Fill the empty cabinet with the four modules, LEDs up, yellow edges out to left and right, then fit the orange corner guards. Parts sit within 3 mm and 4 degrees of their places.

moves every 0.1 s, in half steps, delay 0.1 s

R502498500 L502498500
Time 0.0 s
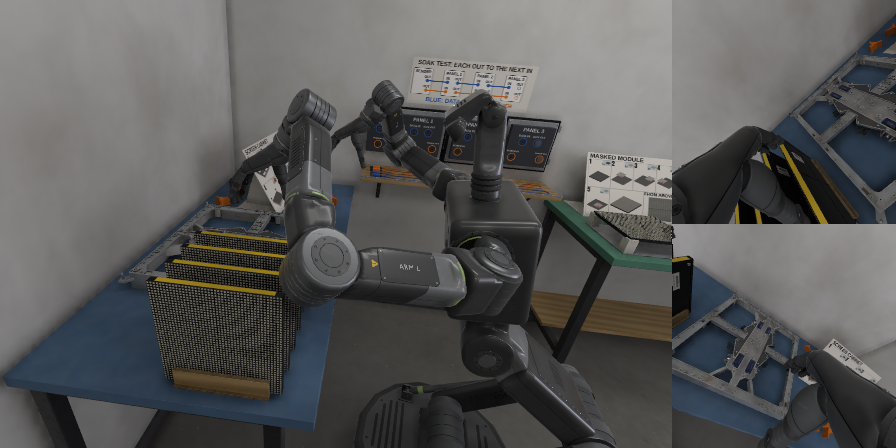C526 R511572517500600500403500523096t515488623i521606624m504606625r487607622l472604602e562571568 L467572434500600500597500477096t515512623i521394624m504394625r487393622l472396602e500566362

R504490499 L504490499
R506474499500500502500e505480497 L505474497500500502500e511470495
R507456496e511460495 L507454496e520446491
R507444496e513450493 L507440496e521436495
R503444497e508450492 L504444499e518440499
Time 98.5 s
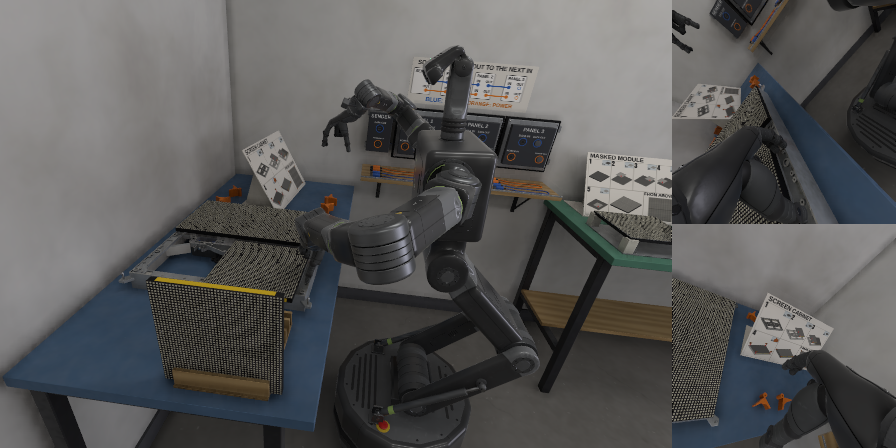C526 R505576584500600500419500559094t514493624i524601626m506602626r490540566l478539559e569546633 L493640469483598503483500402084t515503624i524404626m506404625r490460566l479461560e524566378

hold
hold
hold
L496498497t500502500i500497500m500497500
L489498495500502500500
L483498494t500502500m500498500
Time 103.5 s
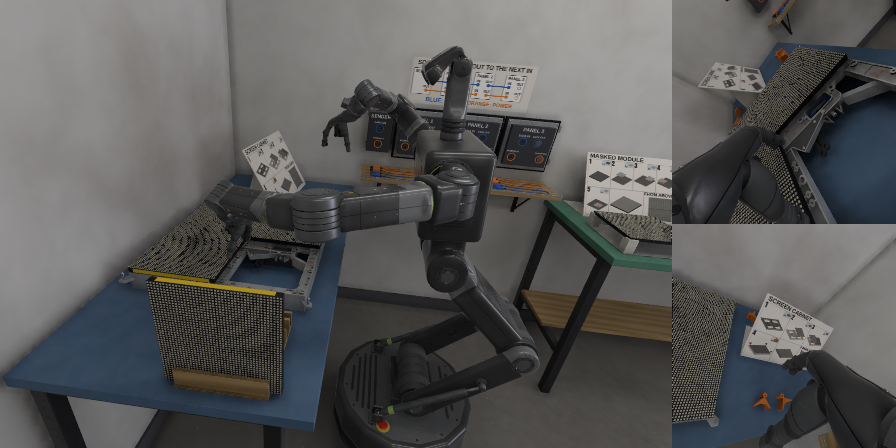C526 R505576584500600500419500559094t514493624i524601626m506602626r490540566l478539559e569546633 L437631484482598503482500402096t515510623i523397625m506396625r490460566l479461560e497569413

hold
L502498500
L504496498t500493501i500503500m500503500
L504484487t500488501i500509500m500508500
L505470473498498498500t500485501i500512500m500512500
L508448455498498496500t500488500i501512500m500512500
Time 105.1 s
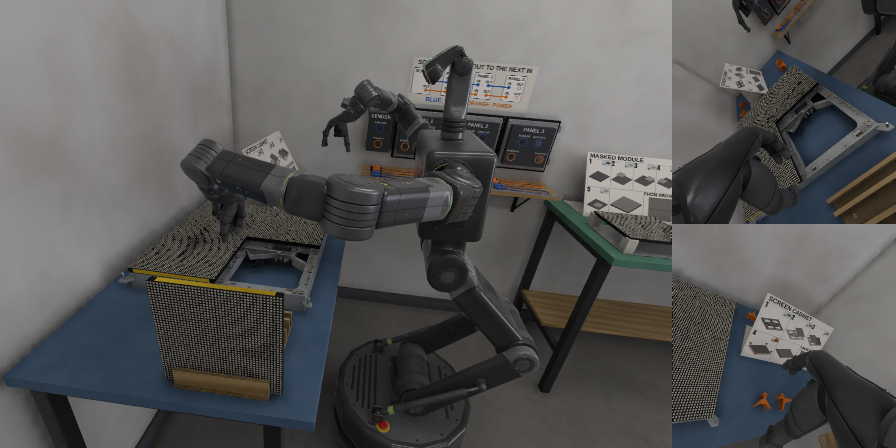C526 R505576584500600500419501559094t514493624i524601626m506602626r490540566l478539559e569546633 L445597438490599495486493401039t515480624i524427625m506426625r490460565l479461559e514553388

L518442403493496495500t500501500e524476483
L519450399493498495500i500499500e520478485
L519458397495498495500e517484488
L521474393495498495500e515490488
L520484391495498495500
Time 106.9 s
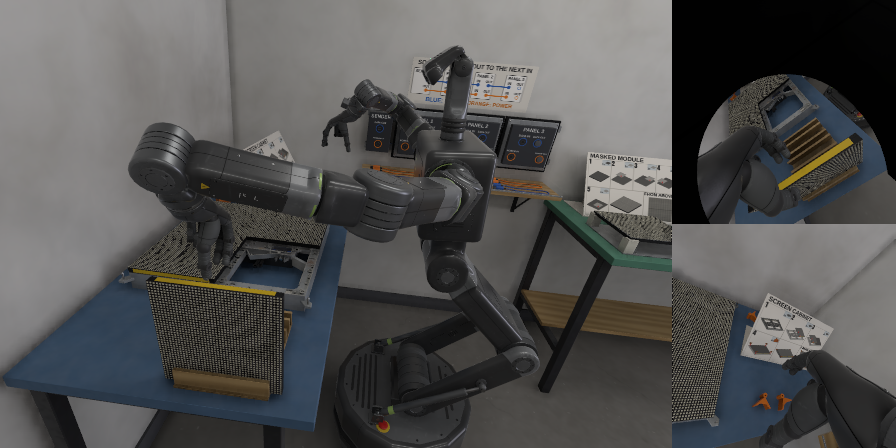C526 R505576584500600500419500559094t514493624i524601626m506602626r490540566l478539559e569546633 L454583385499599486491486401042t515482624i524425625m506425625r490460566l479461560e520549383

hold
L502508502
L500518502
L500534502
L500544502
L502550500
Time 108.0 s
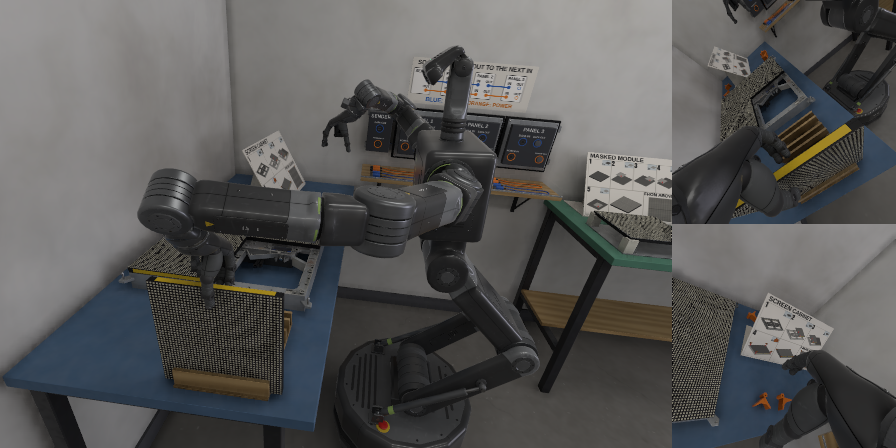C526 R505576584500600500419500559094t514493624i524601626m506602626r490540566l478539559e569546633 L454599385499599486490486401042t515482624i524425625m506425625r490460566l479461560e523554380

hold
hold
L502498502t500497500i500502500m500503500
Lt500495500i500505500m500505500
Lt500495500m500505500
Lt500495500i500505500m500505500
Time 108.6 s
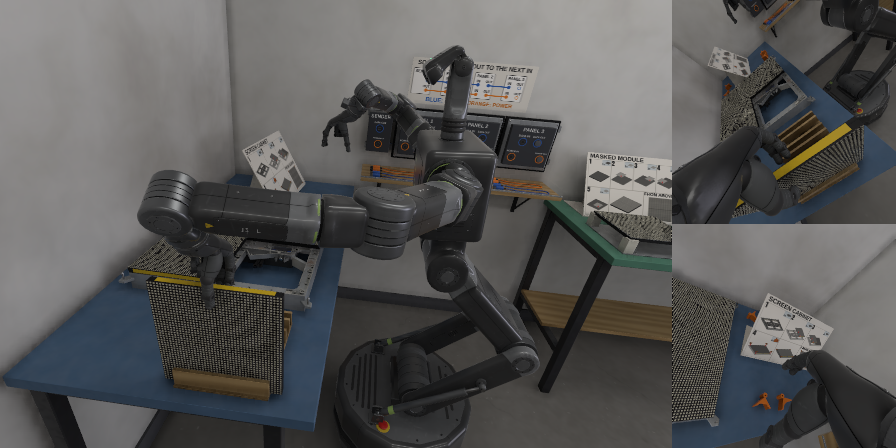C526 R505576584500600500419500559094t514493624i524601626m506602626r490540566l478539559e569546633 L454599385499599486491486401035t515478624i524428625m506428625r490460566l479461560e522555380

Lt500496500i500505500m500505500
Lt500496500i500505500m500505500
Lt500496500i500505500m500505500
Lt500495500i500505500m500505500
Lt500495500i500505500m500505500
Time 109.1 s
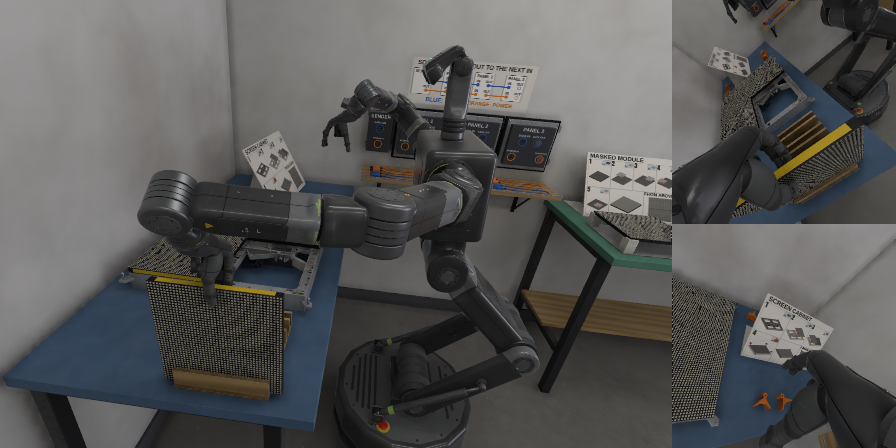C526 R505576584500600500419500559094t514493624i524601626m506602626r490540566l478539559e569546633 L454599385499599486491486401021t515472625i524436625m506436625r490460566l479461560e522555380

Lt500495500i500505500m500505500
Lt500495500i500505500m500505500
Lt499500500i500505500m500501500
Lt500492498i499503499m500503498
Lt502480493i498507497m500508496r500500497l500499498
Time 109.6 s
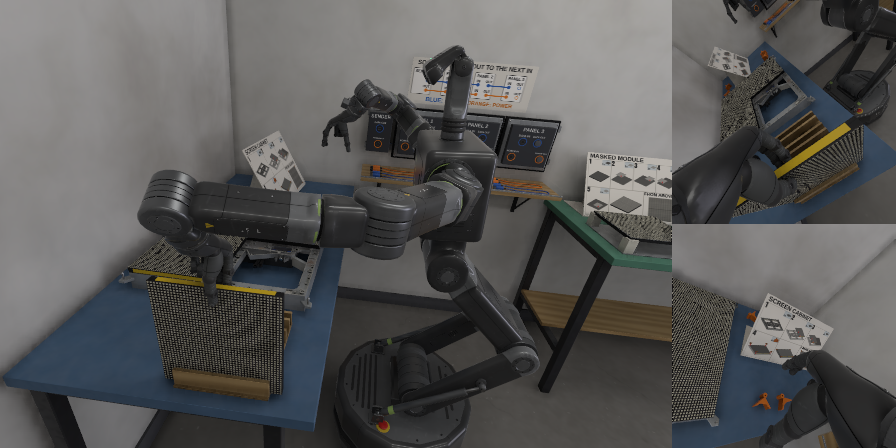C526 R505576584500600500419500559094t514493624i524601626m506602626r490540566l478539559e569546633 L454599385499599486491486401014t515470625i524442626m506441626r490460566l479461560e522555380

Lt503469487i498512494m499513493l501500497
Lt503469486i498514494m499514493r500500497l501500497
L500496502i497515494m499515493r500500497l501499498
L500488502t503470487r500500497l501500498
L502476502r500500497l500500498
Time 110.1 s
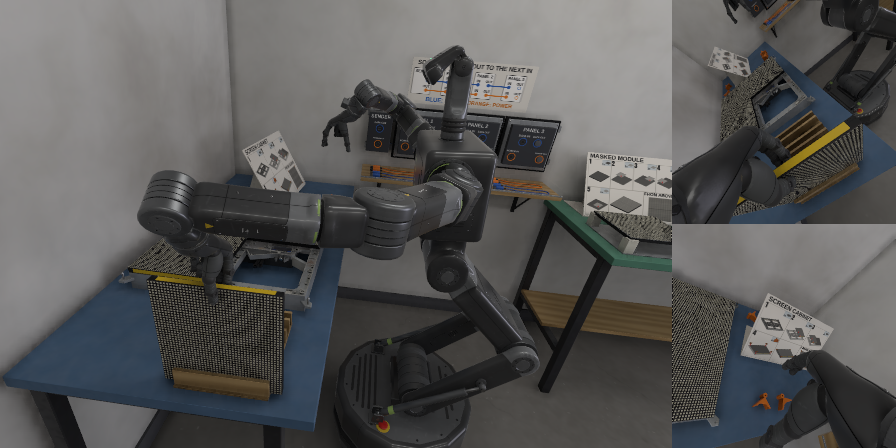C526 R505576584500600500419500559094t514493624i524601626m506602626r490540566l478539559e569546633 L454599385499599486491486401010t516466624i523441625m507441625r490460562l479460556e522555380

L502452502498500502500r500500497l500500498
L502430504
L503410512498498500500r500499497l500499498
L505404522500494500500
L507418541500486500500e510466503
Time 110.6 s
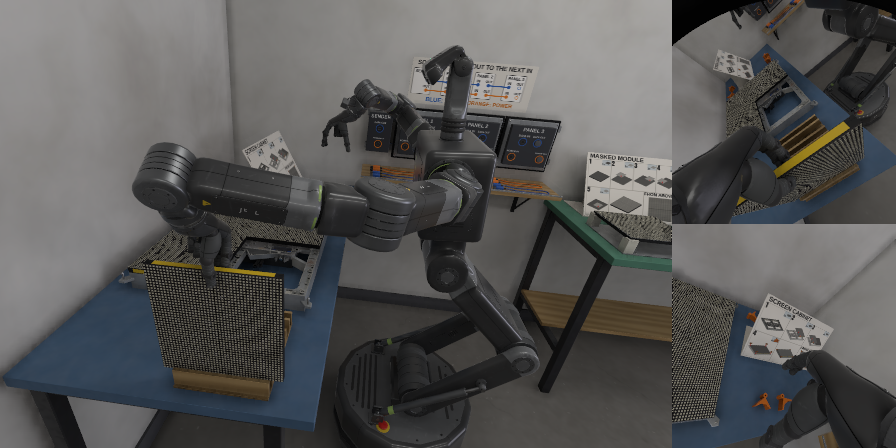C526 R505576583500600500419500559094t514493624i524601626m506602626r490540566l478539559e569546633 L454584386499599486492486401010t515466624i523441625m507442625r490459558l479460553e521549382

L508442563500478500500m498515492r499499499l500499499e523474491
L511464585498470500500
L512478595500464500500
L510486592500462500500r500498499
L504490576500460500500
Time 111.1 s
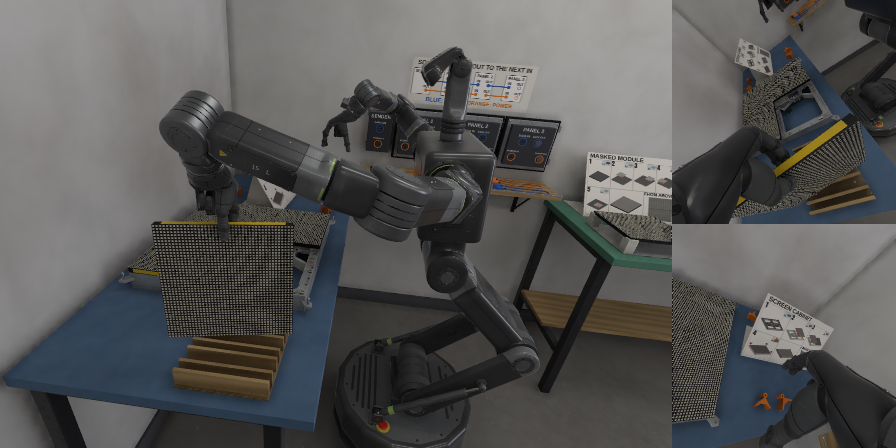C526 R505576584500600500419500559094t514493624i524601626m506602626r490540566l478539559e569546633 L456574405503599486516485402010t516466624i523441625m507441625r490458556l478458551e527546378

L500492563500460502500
L498494549500462502500
L497494543500462500500
L495494541498460500500e506490499
L495494543498460500500e504486501
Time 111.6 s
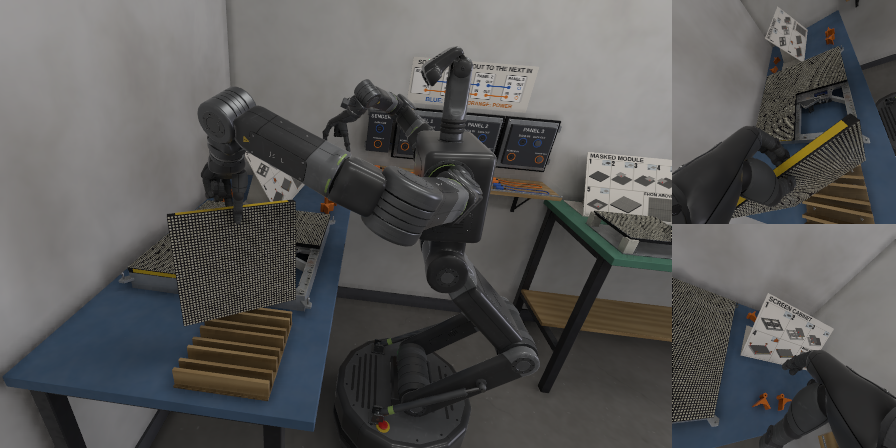C526 R505576584500600500419500559094t514493624i524601626m506602626r490540566l478539559e569546633 L455574419508599487549485414010t516466624i523441625m507441625r490457556l478458551e529545377

L497492543498462498500e499484506
L497494541498462498500e495484509
L495494541498462498500e493482511
L495494541498460496500
L495494541498462496500
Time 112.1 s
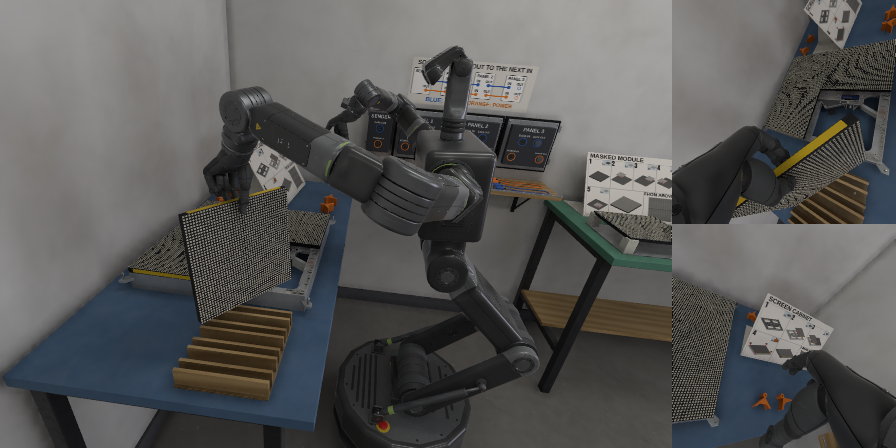C526 R505576584500600500419500559094t514493624i524601626m506602626r490540566l478539559e569546633 L454574429514598488575482437010t516466624i523441625m507441625r490457556l478458551e528541380

L495494539498462496500
L497494539498462496500
L497494539498462496500
L497494539497462494500
L495494541497462492500e476468537
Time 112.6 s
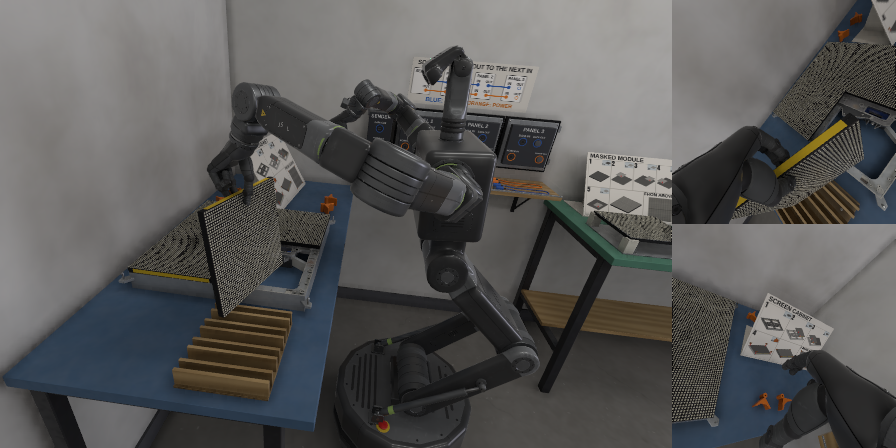C526 R505576584500600500419500559094t514493624i524601626m506602626r490540566l478539559e569546633 L453574440521598492591478466010t516466624i523441625m507441625r490457556l478458551e523536386

L495494539497462492500e477468539
L495494539499462492500e477472539
L497494537499462492500e477478539
L497494537499462490500e477478541
L497494537501462490500e477480543
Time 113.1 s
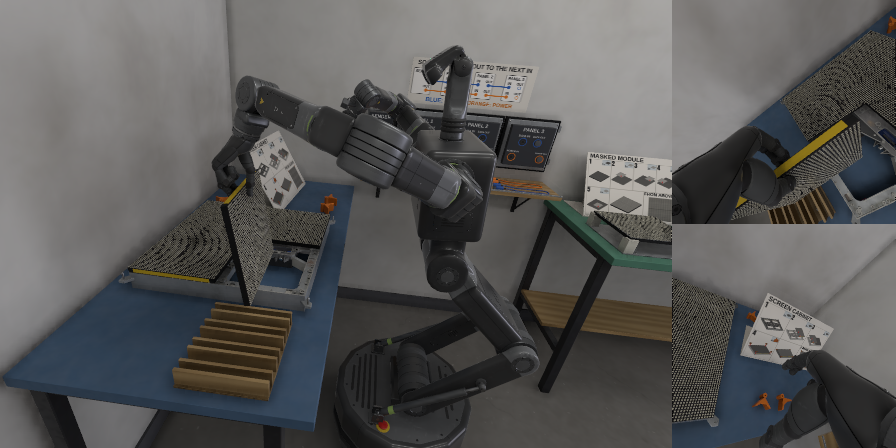C526 R505577584500600500419500559094t514493624i524601626m506602626r490540566l478539559e569546633 L451574450529596499596471499010t516466624i523441625m507441625r490457556l478458551e517529396

L497494537503462490500e477482543
L496496535503462490500e479486541
L500498530503464490500e482488536
L505502524502464488500
L508506515504464487500
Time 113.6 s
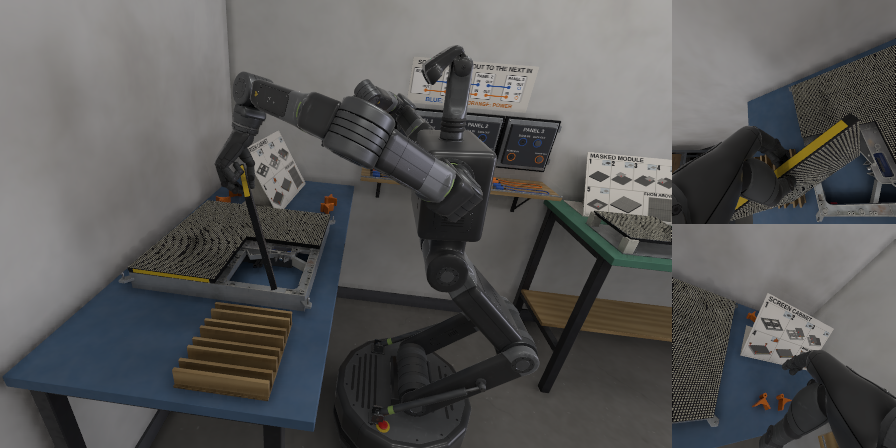C526 R505577584500600500419501559094t514493624i524601626m506602626r490540566l478539559e569546633 L451575460536592512587462530010t516466624i523441625m507442625r490457556l478458551e512526406

L511508509506464487500
L515512504508464487500
L517514504508464487500
L517514504511464489500
L514514502511464489500e503502494
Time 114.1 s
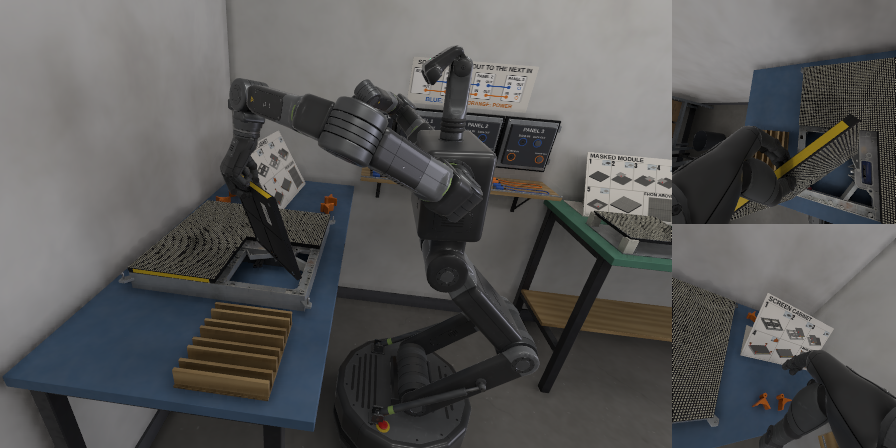C526 R505576584500600500419500559094t514493624i524601626m506602626r490540566l478539559e569546633 L454579463539587531568451554010t516466624i523441625m507442625r490457556l478458551e510528406

L514514502511466489500
L516512502513466488500
L516512502515466488500
L516514502517466490500
L516514502517466490500
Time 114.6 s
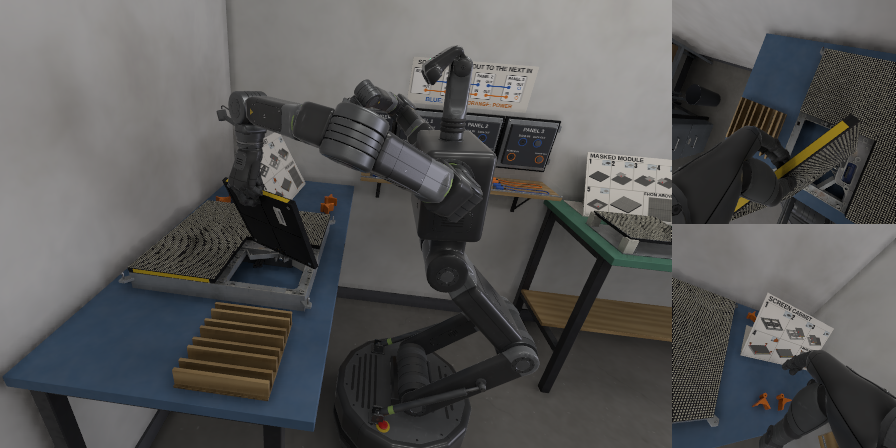C526 R505576584500600500419501559094t514493624i524601626m506602626r490540566l478539559e569546633 L457583465534579551544439566010t516467624i523441625m507442625r490457556l478458551e511530402

L518514502517466490500
L518514502519466492500
L519514504519466494500
L516512502519470494500e520510469
L516510502520472496500e520512469
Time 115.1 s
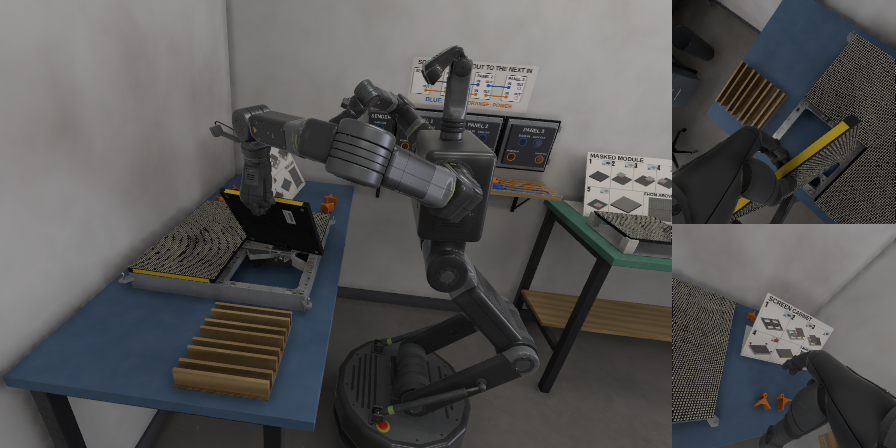C526 R505576584500600500419501559094t514493624i524601626m506602626r490540566l478539559e569546633 L461588467520568570519427566011t516467625i523441625m507442625r490457556l478458551e515534395

L512506500516478496500
L510502501512486497500
L506498501506492499500
L504496499504498499500t501469486i499514494
L502496498504500499500
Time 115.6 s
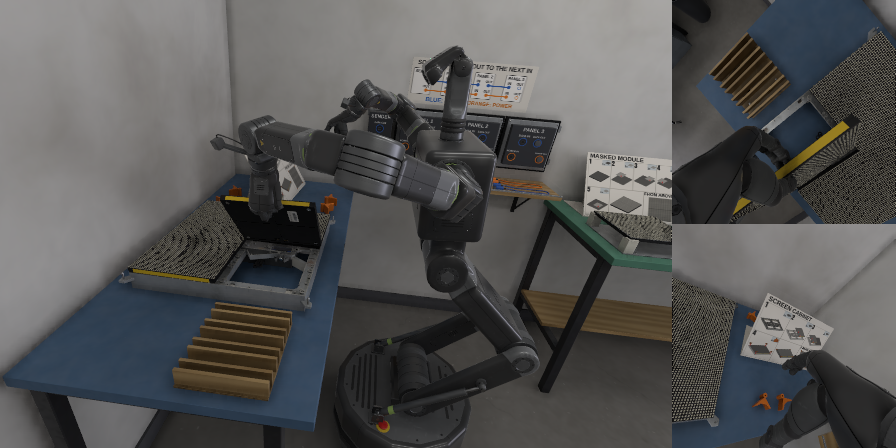C526 R505576584500600500419500559094t514493624i524601626m506602626r490540566l478539559e569546633 L462590467510562578508421561011t516467625i523441625m507442625r490457556l478458551e517536391

L502496498
Li497512496
L504504498
L504514498504502499500
L501526494506502499500
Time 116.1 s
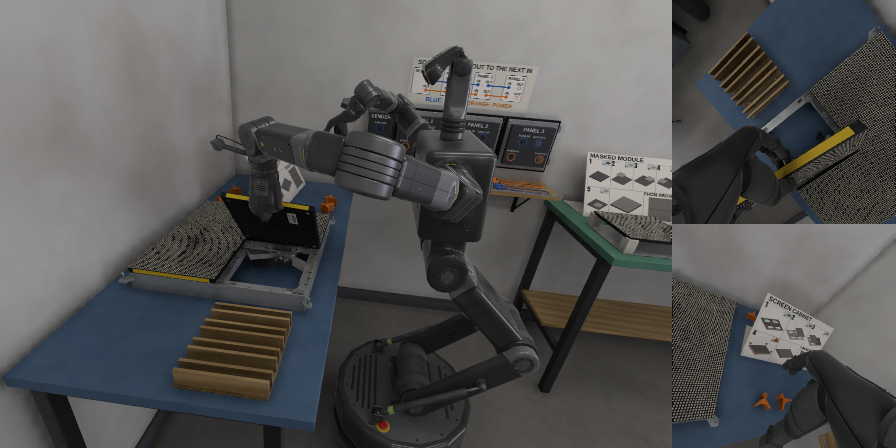C526 R505576584500600500419500559094t514493624i524601626m506602626r490540566l478539559e569546633 L462591467510561579508421560011t515467624i524442625m507441625r490457556l478458551e517537391

L501532490t503469487i498513495
L502534482504500498500
L501536476504500498500
L498542466506500499500
L497556458508500499500e511528478
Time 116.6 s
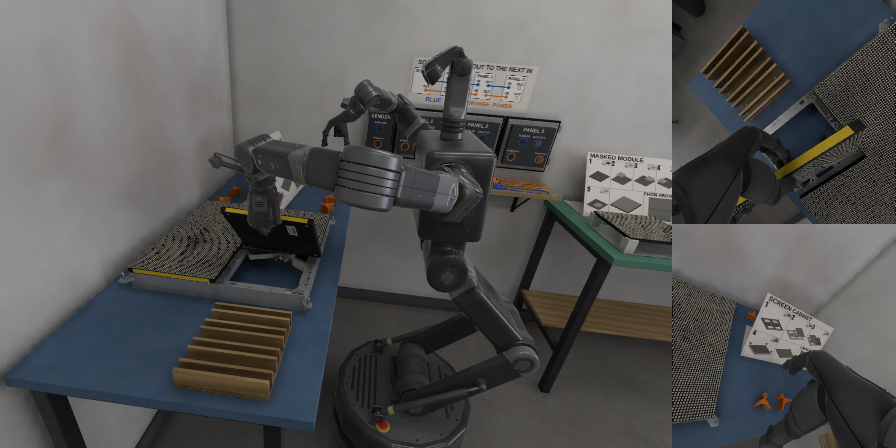C526 R505576584500600500419500559094t514493624i524601626m506602626r490540566l478539559e569546633 L462600463512559580507419558010t515467625i525442625m507441625r490457556l478458551e518543387

L496572452510500499500
L496584450510502499500
L497590458508502499500
L498588468508500499500
L499582480508500499500t503473488i496516493m498518491
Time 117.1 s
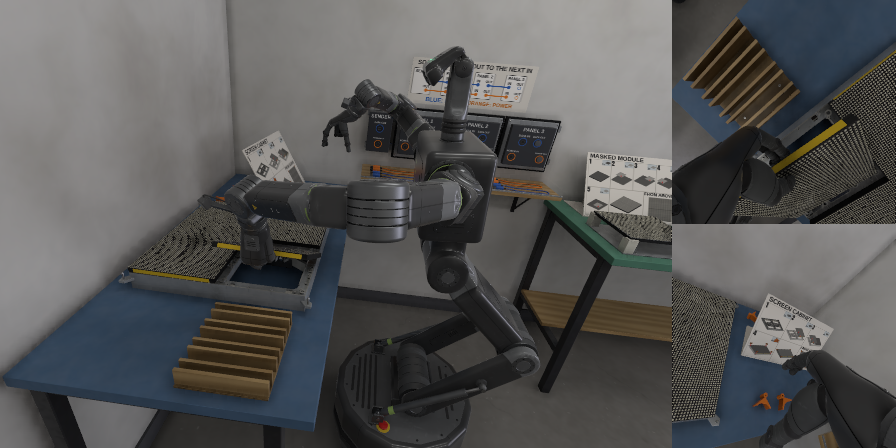C526 R505576583500600500419500559094t514493624i524601626m506602626r490540566l478539559e569546633 L460619449512552585507415552009t515464624i525440626m507439626r490457556l478458551e521554381

L499574488
L500554498502502500500t503477490i496519492m498521489e487520508
L501538504502502500500e491508507
L501518508t505479491i496521491m502521489e495502505
Lt508478491i496520492m506519490e495498505
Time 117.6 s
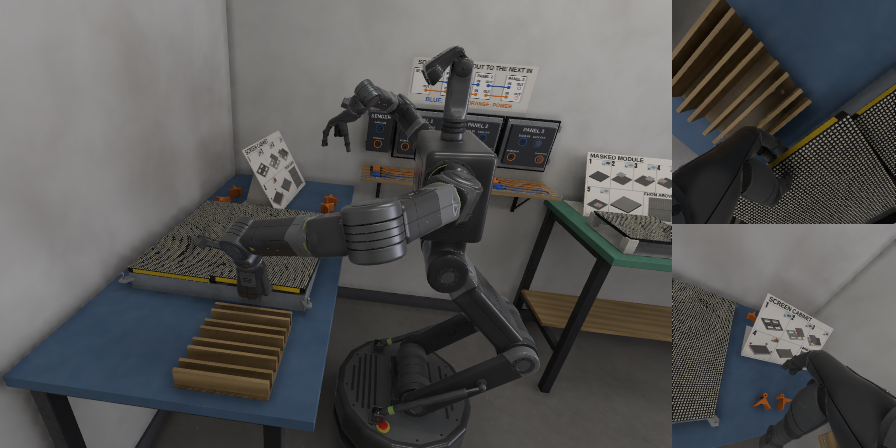C526 R505576584500600500419500559094t514493624i524601626m506602626r490540566l478539559e569546633 L459634445513548587506412547009t512462622i525438626m500438627r490457556l478458551e520559381

L501500510
Li495521491m499522488
L502502502494500501500t503484494i496516494m498517491
L502502502t501494499i499506499m499506498
L502504502494500503500t500501500i501500500m500499500
